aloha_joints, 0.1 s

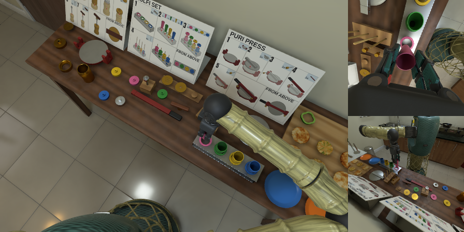R joints 114 82 78 133 -79 -96 -5, 499 -382 170, 1 1 -100, -83 55 0, 40. Torso joints 556. Base. Camera 207 -256 1043, 38 1 -93, -1 -100 -1
[1.991, 1.432, 1.362, 2.322, -1.386, -1.675, -0.093, 0.35, 0.556, 0.000, 0.000, 0.000]

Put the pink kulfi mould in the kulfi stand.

[1.995, 1.444, 1.360, 2.329, -1.385, -1.685, -0.098, 0.31, 0.556, 0.000, 0.000, -0.001]
